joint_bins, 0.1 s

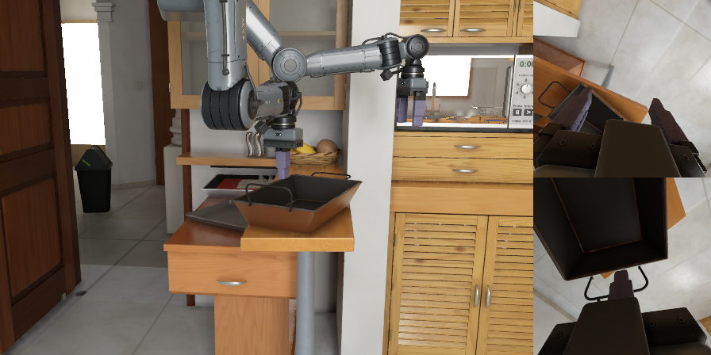R joints -2 4 -62 100 0 -95 12, 215 77 334, 1 0 -100, 77 -64 1, 0. L joints 35 -4 -5 68 0 -103 7, 615 184 461, 0 0 -100, 0 -100 0, 94. Torso joints 786. Base. Camera -46 -1221 597, 16 97 -20, 99 -16 0

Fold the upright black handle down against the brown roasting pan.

129 126 124 126 128 128 129 0 128 128 128 128 128 128 128 255 128 128 128 128
